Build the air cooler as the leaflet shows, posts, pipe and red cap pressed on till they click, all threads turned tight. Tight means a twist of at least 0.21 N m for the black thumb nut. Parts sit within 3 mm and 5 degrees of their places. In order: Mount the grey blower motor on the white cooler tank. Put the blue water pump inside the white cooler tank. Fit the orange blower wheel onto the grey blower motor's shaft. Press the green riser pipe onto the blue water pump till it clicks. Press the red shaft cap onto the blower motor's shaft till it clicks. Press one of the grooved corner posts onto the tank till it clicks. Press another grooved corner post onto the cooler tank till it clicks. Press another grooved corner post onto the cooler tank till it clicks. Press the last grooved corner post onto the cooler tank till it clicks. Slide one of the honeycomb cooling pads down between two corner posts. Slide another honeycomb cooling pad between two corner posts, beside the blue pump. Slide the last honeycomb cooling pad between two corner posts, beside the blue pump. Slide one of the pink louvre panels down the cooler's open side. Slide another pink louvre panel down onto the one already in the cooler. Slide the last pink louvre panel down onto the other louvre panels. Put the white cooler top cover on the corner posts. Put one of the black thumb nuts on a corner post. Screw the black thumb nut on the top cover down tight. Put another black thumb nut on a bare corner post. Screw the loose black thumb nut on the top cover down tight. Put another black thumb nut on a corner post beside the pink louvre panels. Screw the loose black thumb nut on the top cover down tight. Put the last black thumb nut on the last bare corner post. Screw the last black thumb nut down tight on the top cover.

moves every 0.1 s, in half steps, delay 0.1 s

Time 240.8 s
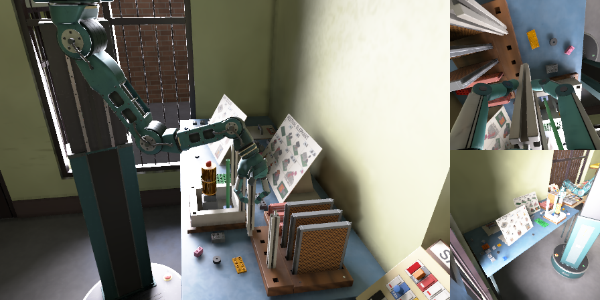C526 R517645461500600500418500558022t500479651i517510651m485508650e439602476

R415474568503500501500i474483481m523486484
R410474564i474483481m522486484
R407474559501498502500i474482481m522486484
R404472554501498502500i474482480m521487485
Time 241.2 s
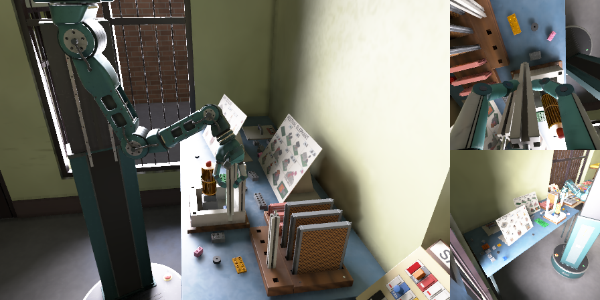C526 R499639475501600501418500558020t500480650i517510651m487508650e424607480

R402472548i474482480m521487485
R402474540502498503500i474482480m521487485
R404484532502498503500i474481480m520487485
R411498525i474481480m520487485
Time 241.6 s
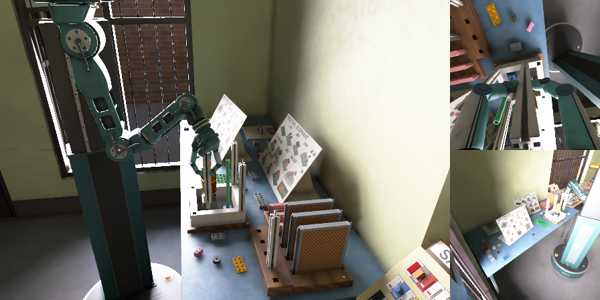C526 R479634483500600502418499557020t500480650i517510651m487508650e409610480

R441524515i474481480m520487485
R473544506i474481480m520487485
R493536500i474481480m520487485
R500516500i474481480m520487486
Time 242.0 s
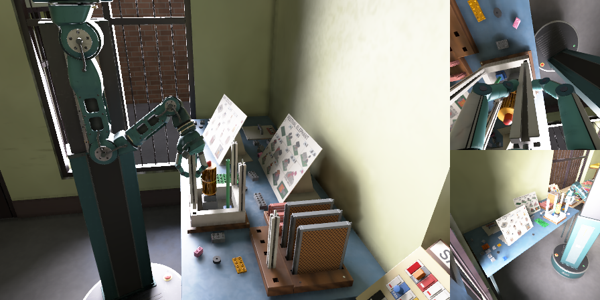C526 R471640485500600502418499557020t500480650i517510651m487508650e399611478

Ri474480480m520487486
Ri474480480m520487486
Ri474480480m520487486
Rt501522488i474480479
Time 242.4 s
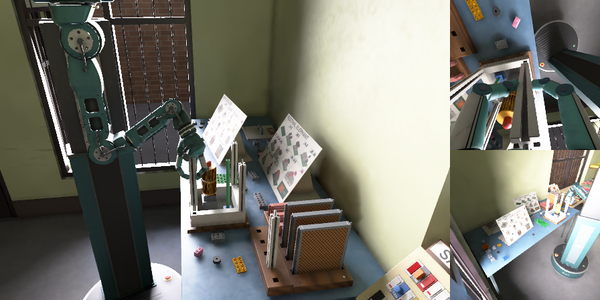C526 R471640485500600502418498557020t500480650i517510651m487508650e399611478

Rt501522488i474480479m520488486
Rt501522488i474480479m520488486
Rt501522488i474480479m520488486
Rt501522488i474480479m520488486
R500500500500498500500t501522488i474479479
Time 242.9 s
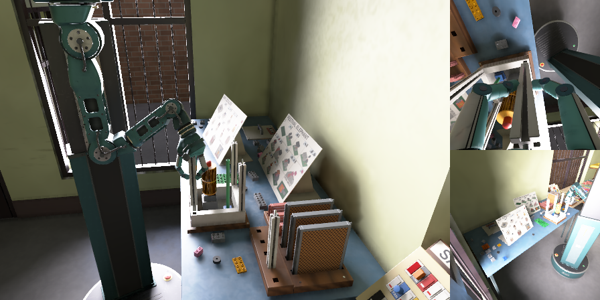C526 R471640485500600502418498557020t500480650i517510651m487508650e399611478

R500500500500494500500t501522488i474479479m519488487
R500504500500490500500t501522488i474479479m519488487
R500510500500492500500t501522488i474479479m519488487
R500516500500494500500t501522488i474479479
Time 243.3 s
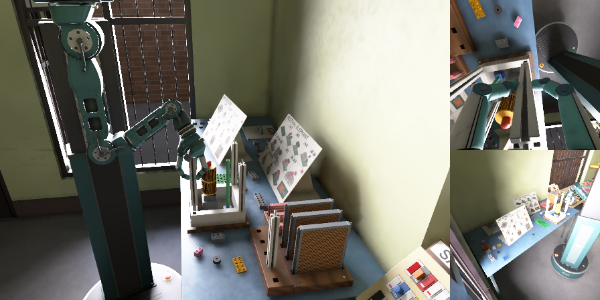C526 R471641485499600502415498552020t500480650i517510651m487508650e398611478

R500516500t501522488i474479479
R499510498t501522488i474479478
R500508500t501522487i474479478m519489487
R500508500t501523487i474479478
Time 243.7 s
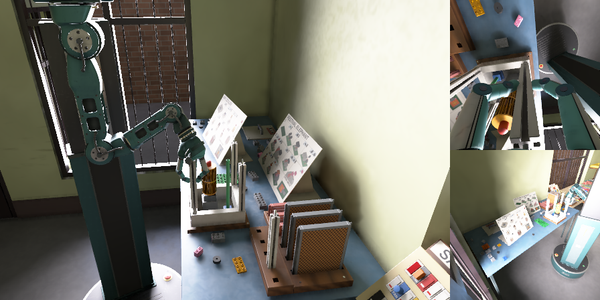C526 R471644485500600502414499551020t500480650i517510651m487508650e397611478

R500508500t501523488i474478478
R500508500t501522488i473478478
Rt501522488i473478478m518489488
Rt501522488i473478478
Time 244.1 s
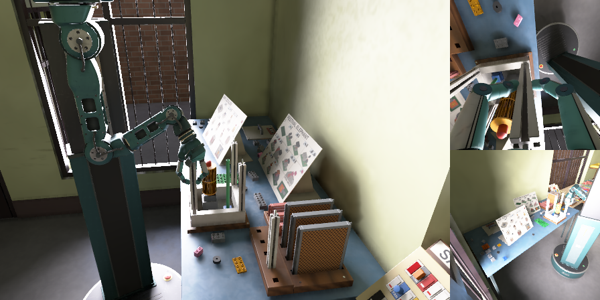C526 R471646485499600502414498551020t500480650i517510651m487508650e397611478

Rt501522488i473478478
Rt501523487i473478477
R500502500t501523487i473478477
R500512500t501523487i474478477
R500524500t501523488i474478478
R500530500t501523488i474478478m518490489
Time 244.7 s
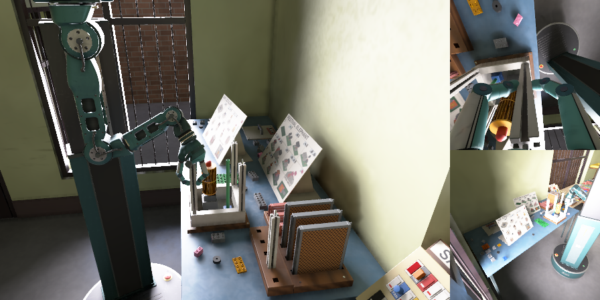C526 R471648485499600502414498551020t500480650i517510651m487508650e396611477

R500528500t501523488i474478478
R500522500t501523487i474478477
R500516500t501523487i474478478
R500522500t501522487i475478479m517490489
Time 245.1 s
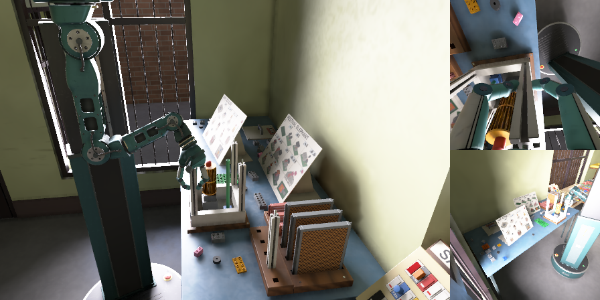C526 R471652485500600502414499551020t500481650i517510650m487508650e395610477

R500526500t501522487i474478478
R500530500t500520489i472484481m523487482
R500532500501500502500
R500534500
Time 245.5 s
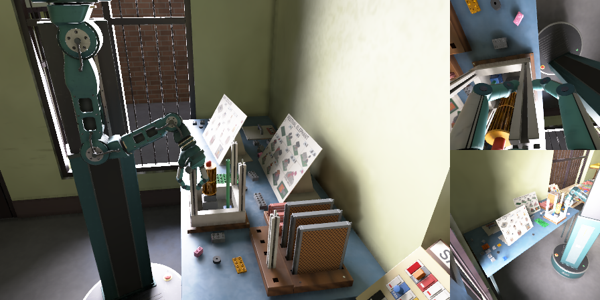C526 R471652485501600502414500551020t500481650i518510650m487507649e395610477

hold
hold
R500526500
R499520498
R502512499
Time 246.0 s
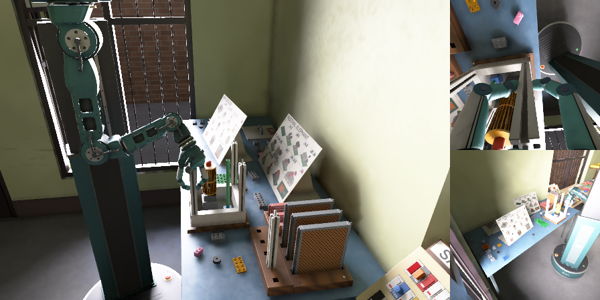C526 R471652485501600502414499551020t500481650i518510650m487507649e395610477

R502506499
R500500500
R500494500
R502494499
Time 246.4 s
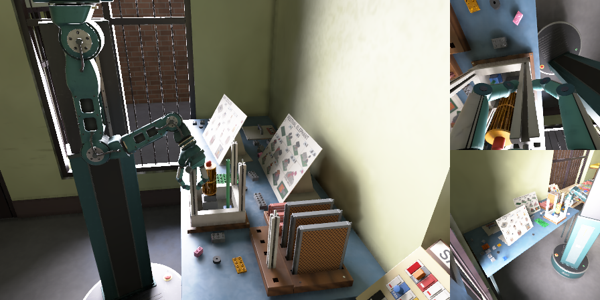C526 R471652485500600503414499551020t500481650i518510650m487507649e394611477

R502494499
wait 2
R502496499t500511495i485491492m512493493
R502500499t500499500i499500500m501500500
Ri501500500m499500500
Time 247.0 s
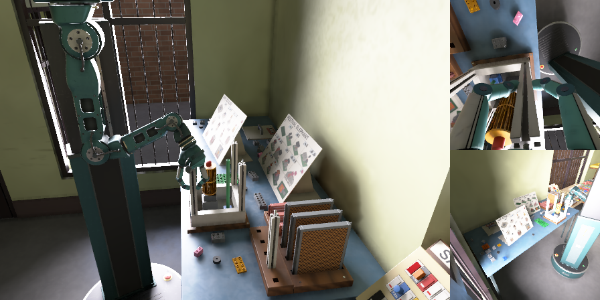C526 R471651485500600503414499551021t500480650i518511651m487508650e394610477

Rt500499500i501500500m499501500
Rt500499499i501500499m499501499
R500500500t500498500i501501499m498501499
R500490500t500493501i505503500m492505501
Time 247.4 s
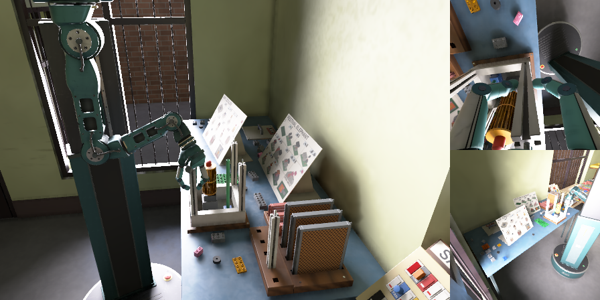C526 R471651485500600503414499551026t500478650i521512651m485509650e394610477

R500478500t500493502i506503501m491505502
R500464500m492505502
R500450500t500497501i502501501m495503502
R500428500
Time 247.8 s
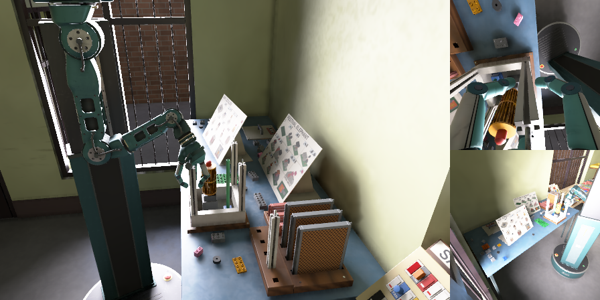C526 R471646485500600503414499551041t500471652i526515652m476514651e397611478

R500410500
R500404500
R500412500
R500446500
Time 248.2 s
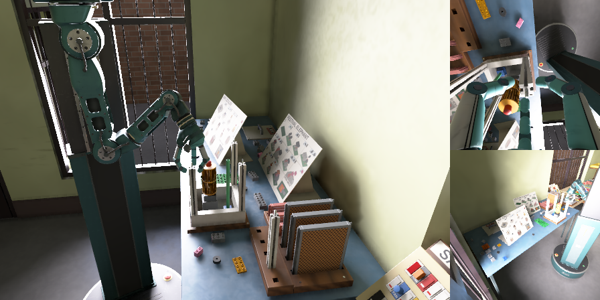C526 R471627485500600503414499551043t500470652i526515652m474515652e407610480

R500480500
hold
hold
R514498474500508500500
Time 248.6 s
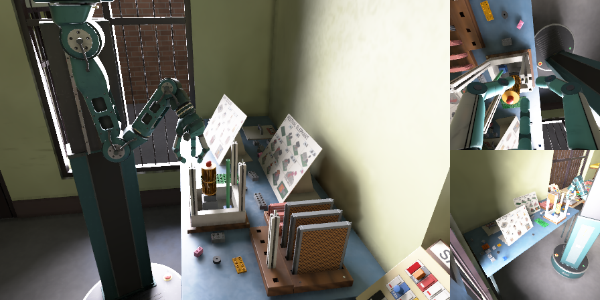C526 R471623485500600502414499551043t500470652i526515652m474515652e410610481

R531496446500516500500
R541496420498522501500
R539496407498524501500
R532494400497526499500
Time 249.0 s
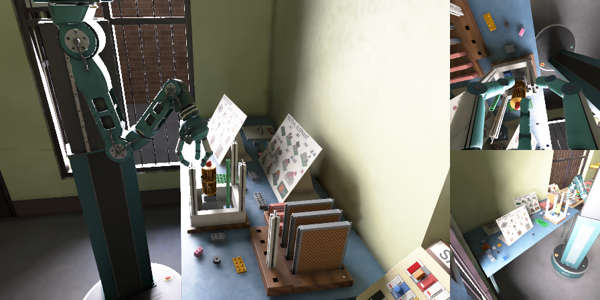C526 R477622473500600502421498561043t500470652i526515652m474515652e417609479

R526494397499526498500
R517494395497524499500
R510494395497522499500
R503494395497522499500
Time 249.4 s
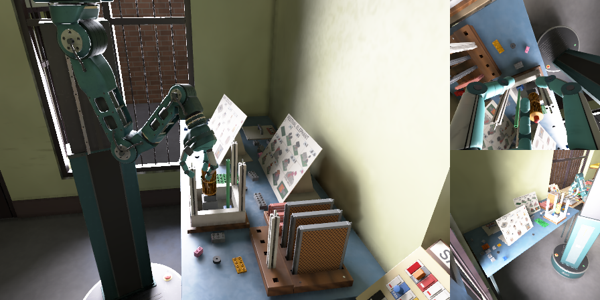C526 R482621452500600502433499574043t500470652i526515652m474515652e423607473

R497496394497522499500
R490496394498522501500
R481496395498522501500
R475494397497522499500
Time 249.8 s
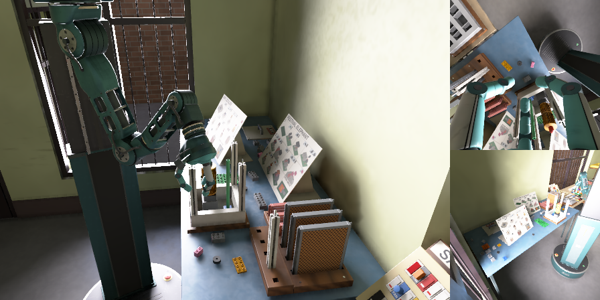C526 R481620430500600502445499584043t500470652i526515652m474515652e427605464

R470494400497520499500
R466494405497520499500
R464496413498518501500
R464498428498514501500
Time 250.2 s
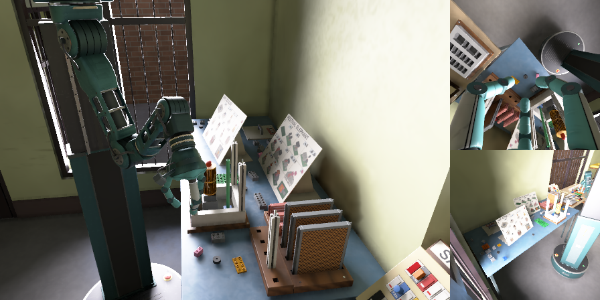C526 R475619409500600501458500591043t500470652i526515652m474515652e427603456

R471498445498512501500
R483498470
hold
hold
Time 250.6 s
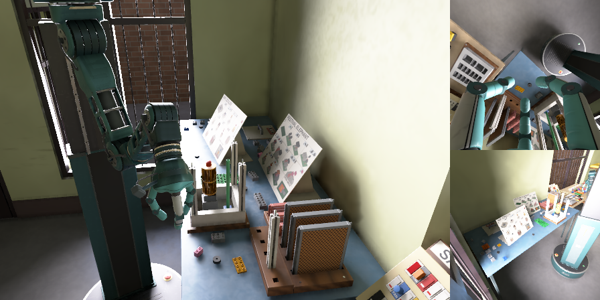C526 R470619400500600500464500593043t500470652i526515652m474515652e427602452

R501500502
hold
hold
B502500503
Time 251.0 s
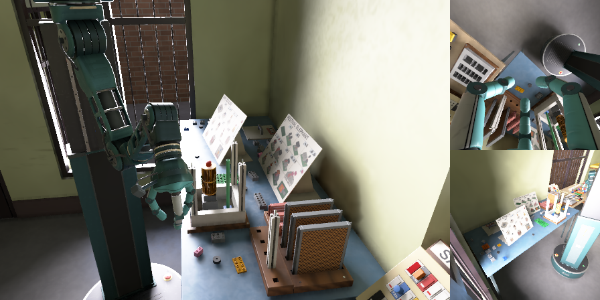C526 R470619400500600500464500593043t500470652i526515652m474515652e427602452

B506500513
B514500527
B521501542
B528501555
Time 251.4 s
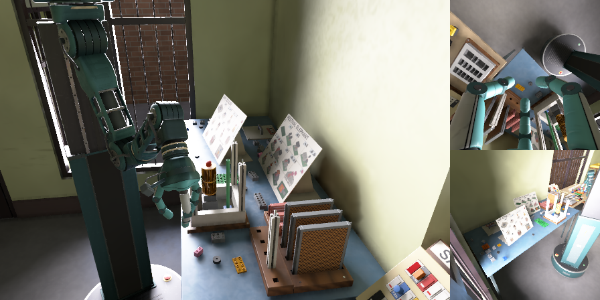C526 R478618402500600500458500591043t500470652i526515652m474515652e432602451

R508504497 B532502564
B536502571
B538503576
B539503576
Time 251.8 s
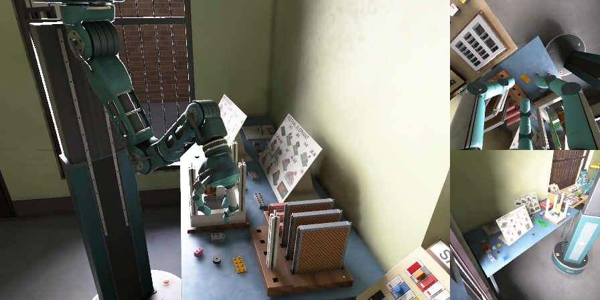C526 R504619409500600500441500581043t500470652i526515652m474515652e449602448

B538503575
B536502569
B532502562
B527501552
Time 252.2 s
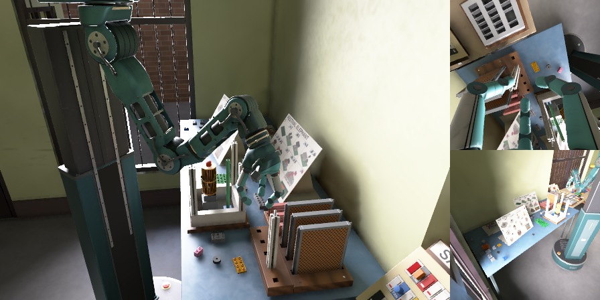C526 R528619421499600500426500567043t500470652i526515652m474515652e466602449

B520501541
R496498501 B513501527
B506500513
R494498499
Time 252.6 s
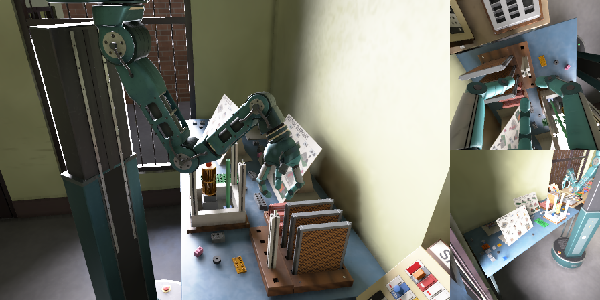C526 R538619428499600500420500560043t500470652i526515652m474515652e473602450

hold
hold
hold
R502500499
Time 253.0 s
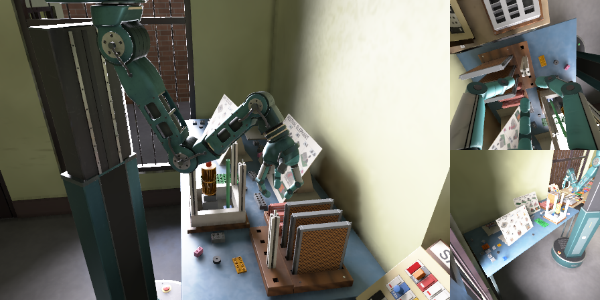C526 R537619428500600500420500560043t500470652i526515652m474515652e472602450

hold
hold
hold
R498520501
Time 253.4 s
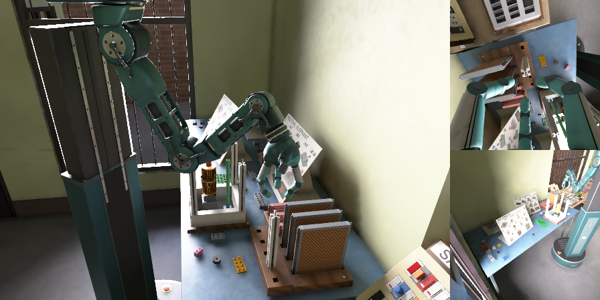C526 R537619428500600500420500560043t500470652i526515652m474515652e472602450

R498542501
R498552504
R499542503
R498526501
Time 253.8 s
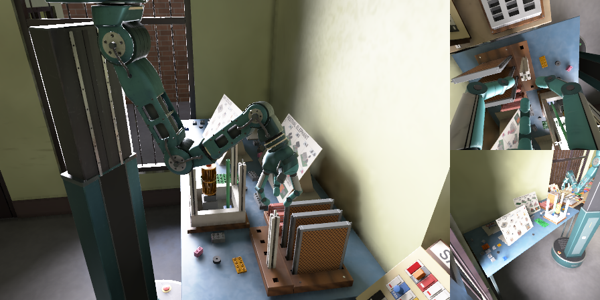C526 R536627428499600500420500560043t500470652i526515652m474515652e468604451

hold
hold
hold
hold
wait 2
